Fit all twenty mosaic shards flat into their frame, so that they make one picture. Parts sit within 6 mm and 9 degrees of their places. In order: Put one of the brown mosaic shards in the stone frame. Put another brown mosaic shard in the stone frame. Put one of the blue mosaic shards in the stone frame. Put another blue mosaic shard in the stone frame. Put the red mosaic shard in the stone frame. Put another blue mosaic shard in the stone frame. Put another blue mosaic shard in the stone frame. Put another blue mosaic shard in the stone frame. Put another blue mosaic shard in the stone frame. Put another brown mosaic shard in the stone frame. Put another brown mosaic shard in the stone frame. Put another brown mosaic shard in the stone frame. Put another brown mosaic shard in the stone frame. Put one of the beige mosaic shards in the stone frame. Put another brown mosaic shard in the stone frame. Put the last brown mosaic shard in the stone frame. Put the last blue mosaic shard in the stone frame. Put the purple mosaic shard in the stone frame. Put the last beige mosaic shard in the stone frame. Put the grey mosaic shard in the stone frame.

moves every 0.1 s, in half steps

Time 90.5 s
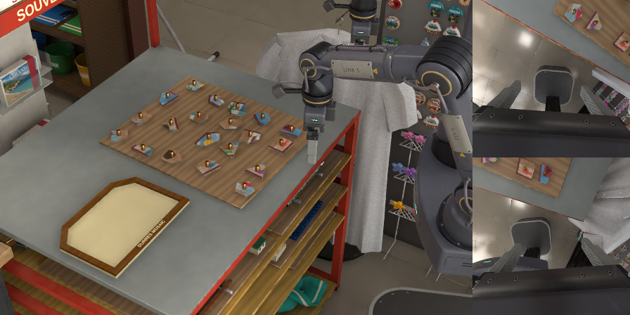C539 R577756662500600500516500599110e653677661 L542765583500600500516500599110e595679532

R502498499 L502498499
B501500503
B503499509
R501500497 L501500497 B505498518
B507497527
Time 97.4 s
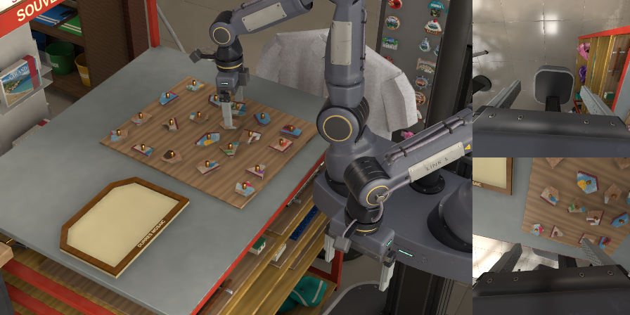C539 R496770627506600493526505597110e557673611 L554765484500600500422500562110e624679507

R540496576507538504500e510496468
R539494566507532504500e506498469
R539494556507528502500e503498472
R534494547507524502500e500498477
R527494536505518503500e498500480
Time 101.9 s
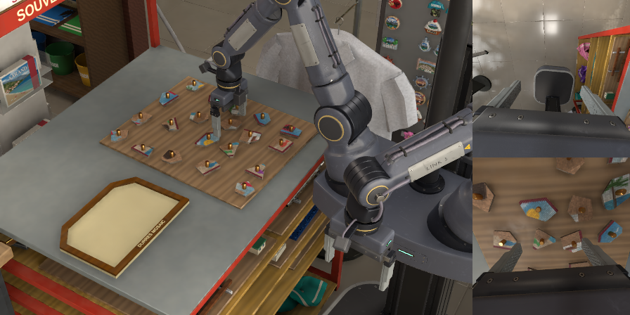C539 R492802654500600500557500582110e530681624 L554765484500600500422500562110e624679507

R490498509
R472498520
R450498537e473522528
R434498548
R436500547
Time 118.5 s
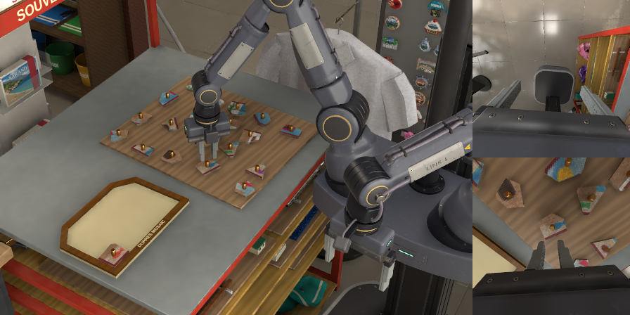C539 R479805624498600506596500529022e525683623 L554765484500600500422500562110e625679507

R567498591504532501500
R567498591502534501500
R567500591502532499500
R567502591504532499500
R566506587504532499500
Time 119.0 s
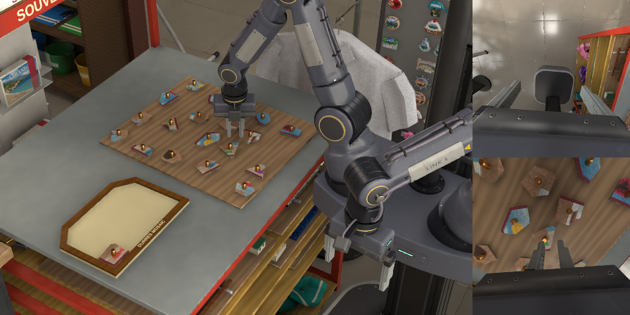C539 R497806649500600509600500498022e532680623 L554765484500600500422500562110e624679507

R559512575502526499500
R549516563502522499500
R530514541502514499500
R519510522502508499500
R509504510
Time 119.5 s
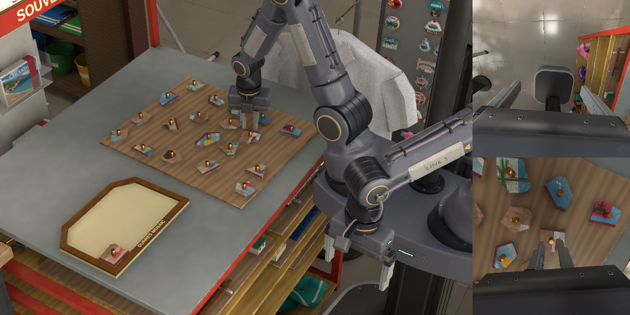C539 R506809661502599510598500483022e530682626 L554765484500600500422500562110e624679507

hold
hold
hold
hold
R501508498
R501520498
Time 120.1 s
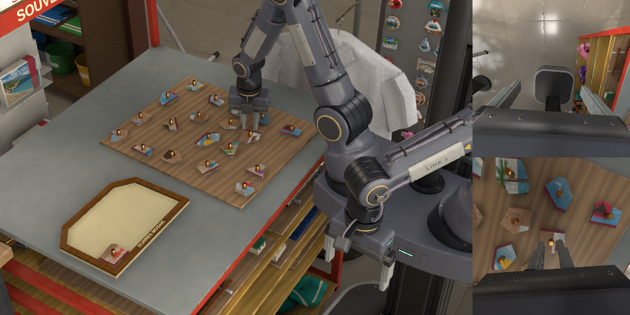C539 R506811661502599511599500483022e529683627 L554765484500600500422500562110e624679507

R502526499e488514522
R502524499
R502518499
R502514499
hold
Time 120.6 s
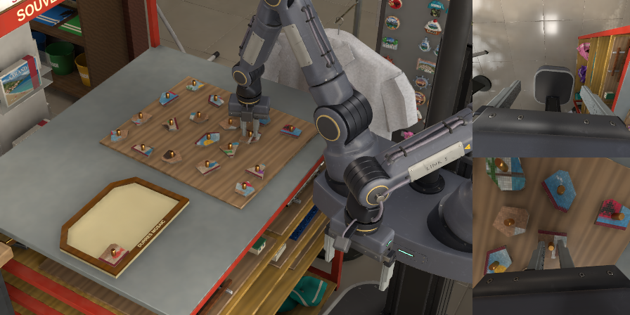C539 R506816661502599511599500483022e526686631 L554765484500600500422500562110e624679507

hold
hold
R502498499501500502477
hold
hold
hold
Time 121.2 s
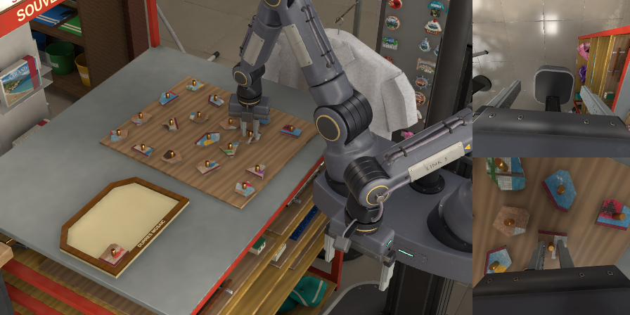C539 R506816661501599511598500483022e526686631 L554765484500600500422500562110e624679507

hold
hold
hold
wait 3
R502480501
R501460498
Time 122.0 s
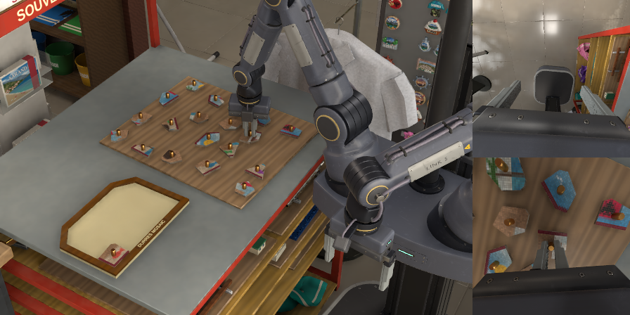C539 R506815661502599511599500483010e526685630 L554765484500600500422500562110e624679507

R490446486500490500500
R478444473500478500500
R469460463500470500500
R463478456498464499500
R460490453498462501500
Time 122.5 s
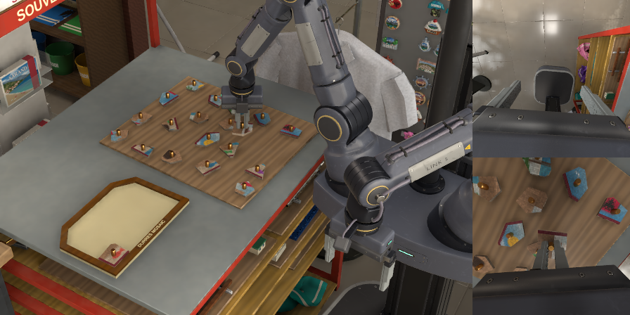C539 R499804654500599511600500504010e534679622 L554765484500600500422500562110e624679507

R457496452500462500500
R459498451500464500500
R459498451500462500500
R460498453500462500500
R457498452498462501500
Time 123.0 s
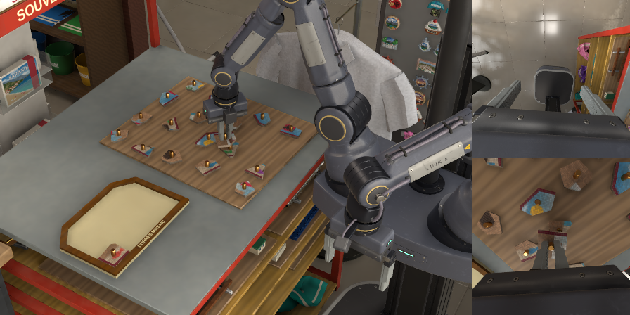C539 R487803640496599510592499540010e532680622 L554765484500600500422500562110e624679507

R460498453499464502500
R462500455501464502500
R462498453500462500500
R462498453500462500500
R460498453500462500500
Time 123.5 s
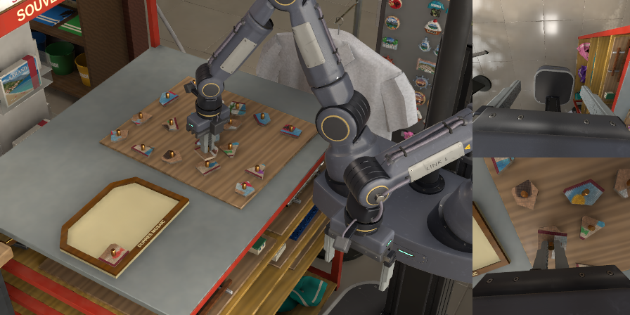C539 R475803627493599508572499570010e527682623 L554765484500600500422500562110e624679507

R460498453498464501500
R460498453498464501500e476516509
R462498453501462502500e476516509
R462498453501462502500
R459498451500462500500
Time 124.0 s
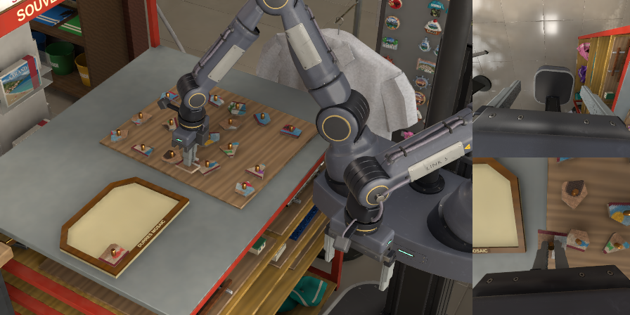C539 R464803614490599505543500590010e520686624 L554765484500600500422500562110e625679507

R459498451500462500500
R461498451500462500500
R462498453500464500500
R460498453499462502500
R460496453499462502500
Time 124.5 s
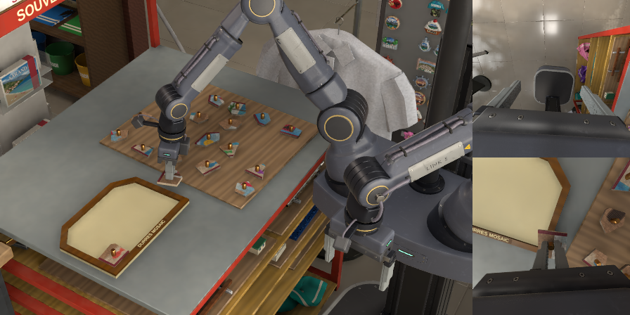C539 R452803601490599501508500600010e511692624 L554765484500600500422500562110e625679507

R462496453500464500500
R462498453500464500500
R462498453500462500500e465534500
R462498453501462502500
R462498455501464502500
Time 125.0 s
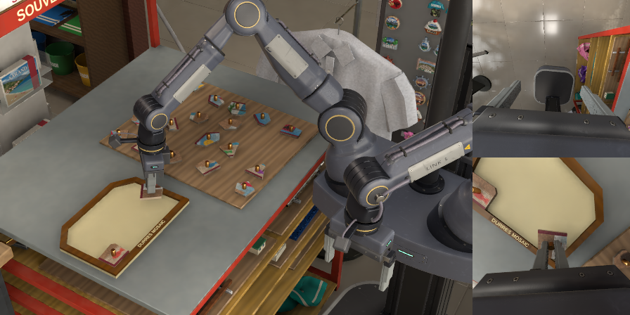C539 R441803588490599497473500596010e502700623 L554765484500600500422500562110e625679507

R461498451500462500500
R461498451500462500500
R462498453498462501500
R462496453499462502500
R462498453501462502500
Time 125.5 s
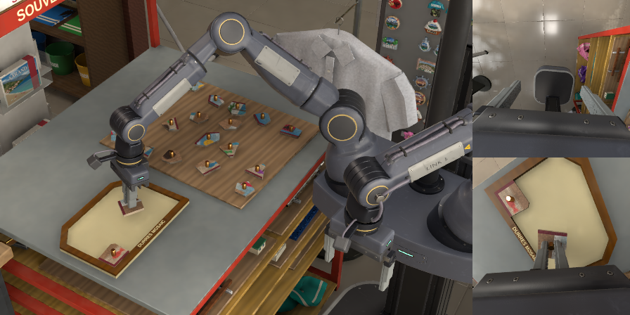C539 R429803574492599494440500580010e492710618 L554765484500600500422500562110e625679507

R464500452500464500500
R462502453500464500500
R462502453501462502500
R462506453501462502500e468558461
R464510454501464502500
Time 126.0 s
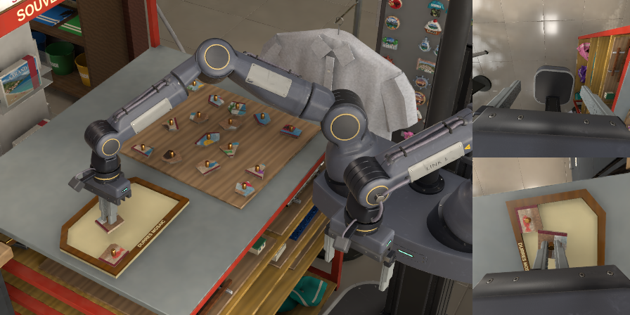C539 R418805561495599491416500554010e484724609 L554765484500600500422500562110e625679507

R465516458500468500500
R471518464498472501500
R483516476499480502500
R492508488501488502500
R496500495
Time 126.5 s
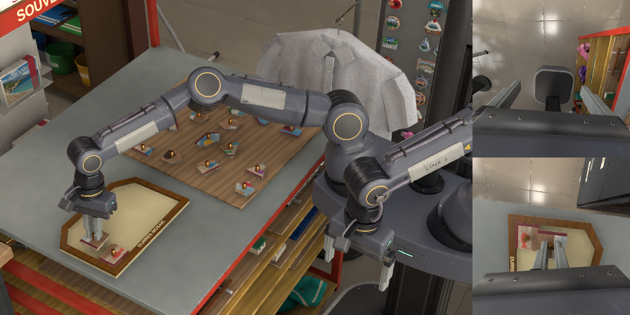C539 R411809553496599490406500533010e479735599 L554765484500600500422500562110e625679507

hold
hold
hold
R502508501
R502518499
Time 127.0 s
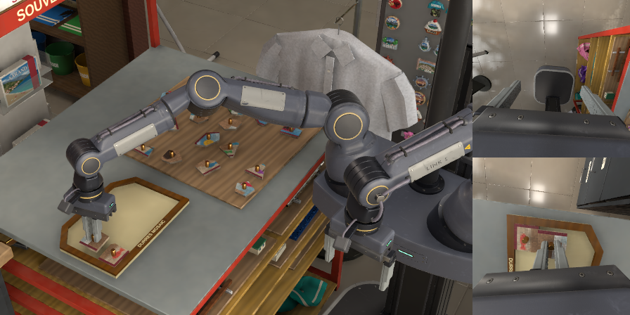C539 R411811552496599490406500533010e479736598 L554765484500600500422500562110e625679507

R504524499
R504522499
R504516499
R503508497
R503504497
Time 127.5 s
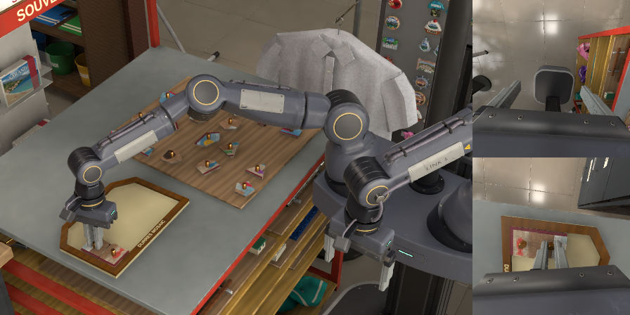C539 R411816552496599490406500533010e478739598 L554765484500600500422500562110e625679507

R504502499500500500512
hold
hold
hold
hold
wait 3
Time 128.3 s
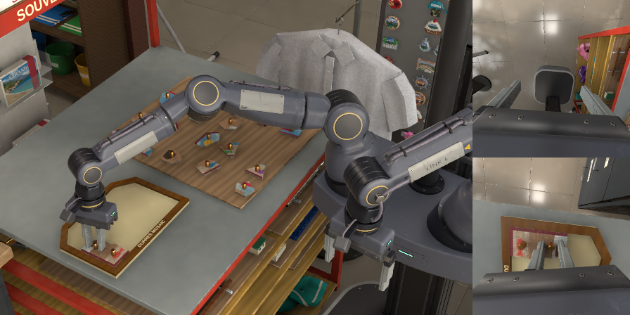C539 R411816552497599490406500533022e478739597 L554765484500600500422500562110e625679507

R502480499
R504462505
R514448527500506500500
R528448554498512501500
R537462579498518501500
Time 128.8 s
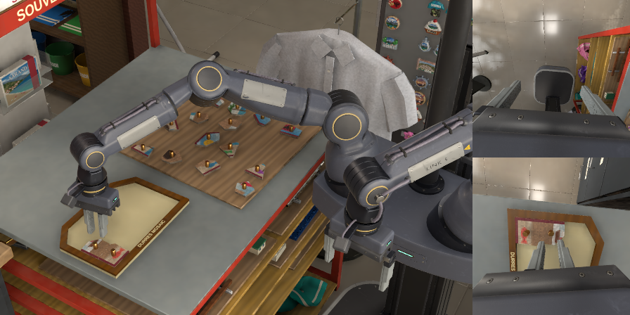C539 R414807558496599490407500537022e481730604 L554765484500600500422500562110e625679507

R543482592498520501500e531444587
R546492595498522501500e536450583
R546496597498522501500e542452573
R546498595498522501500e545456562
R546498595498522501500e547458555
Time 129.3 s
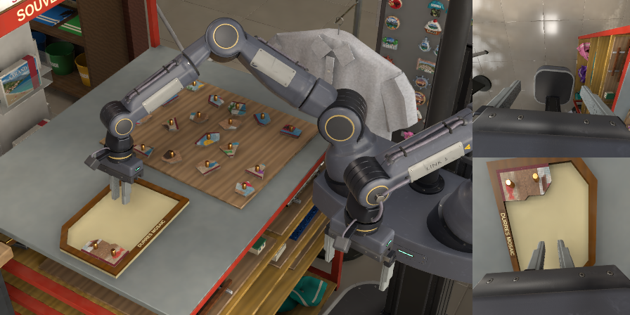C539 R425805583493599489417500556022e492715626 L554765484500600500422500562110e625679507

R546496597498522501500e548460551
R547496599500522500500e548462547
R546498597500522500500
R544498598498522501500
R544498598498522501500
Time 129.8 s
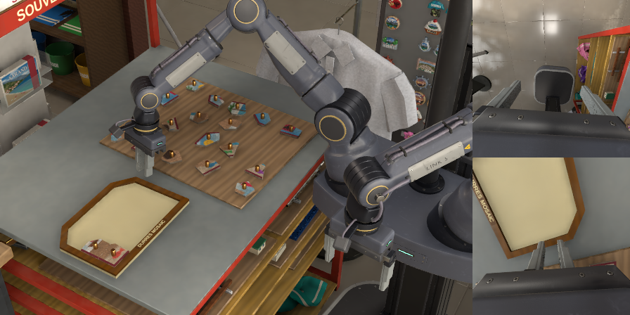C539 R437805610490599490431500572022e506705638 L554765484500600500422500562110e625679507

R547498599499522502500
R546498597501522502500
R544498598500522500500
R544498596498522501500e542486523
R546498597499522502500e543488525
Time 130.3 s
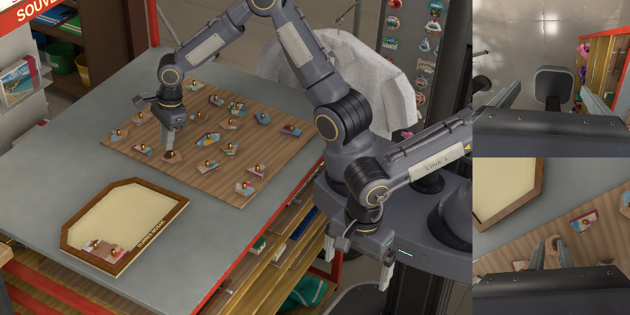C539 R449805637486599491448500585022e518698644 L554765484500600500422500562110e625679507

R546496597501522502500e539490520
R544496598501522502500
R544498598499522502500
R547498599499522502500e516494506
R546500597500522500500e505492495
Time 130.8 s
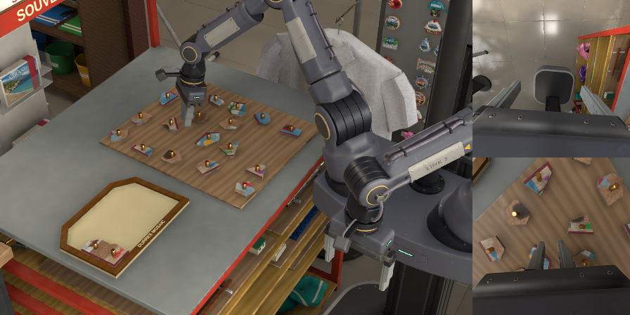C539 R461805664483598494467500594022e527696649 L554765484500600500422500562110e625679507

R544498596501522502500e499498498
R545498600501522502500e499504502
R547498599501522502500e493508506
R546502597501522502500e491514511
R543508594501522502500e488522516
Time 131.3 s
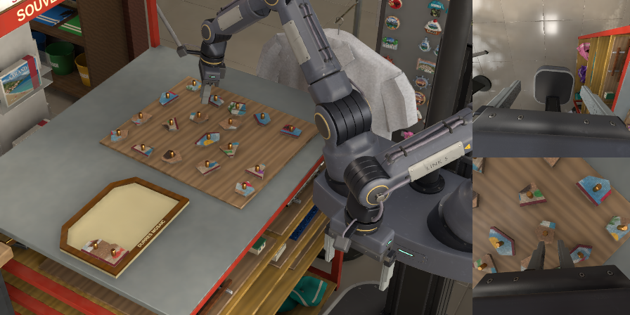C539 R473805691480598497488500599022e526697650 L554765484500600500422500562110e625679507

R537512581501518502500e487526520
R531514564501514502500
R520512542500510500500
R513510523500506500500
R507504509
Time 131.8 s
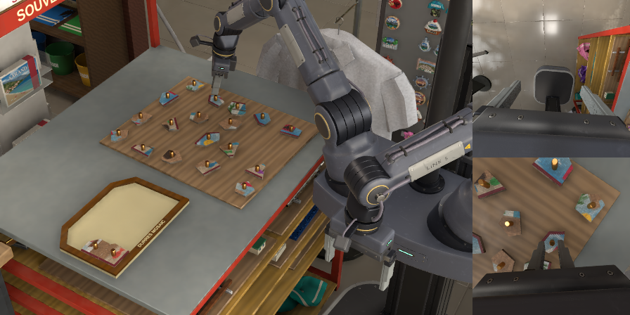C539 R479809707479598499499500600022e525703655 L554765484500600500422500562110e625679507

hold
hold
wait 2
R501498498
hold
hold
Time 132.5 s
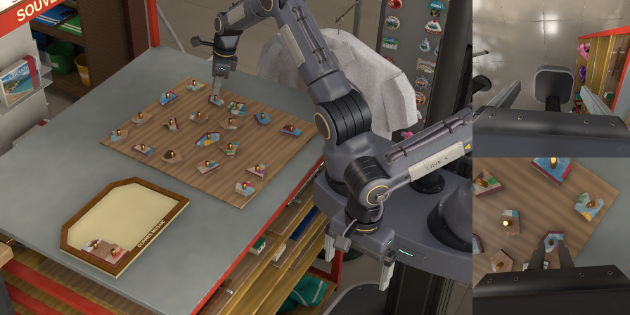C539 R480809707479598500500500600022e525703655 L554765484500600500422500562110e625679507

hold
R500510500
R500520500
R502524499
R502524499
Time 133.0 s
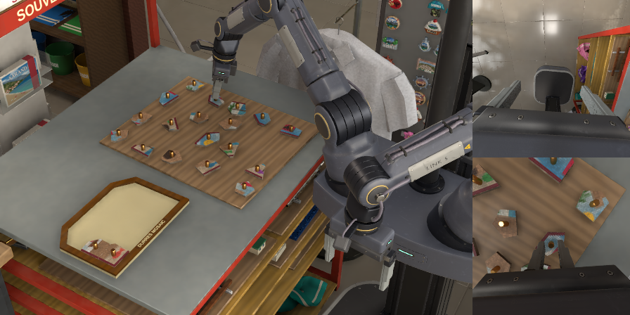C539 R479813707479598500500500600022e525705657 L554765484500600500422500562110e625679507

R502520499
R502514499
hold
hold
R502498499500502500477
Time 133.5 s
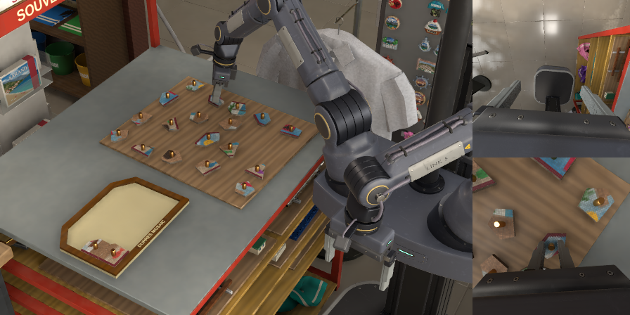C539 R479816707479598500500500600022e524707658 L554765484500600500422500562110e625679507

hold
hold
hold
hold
hold
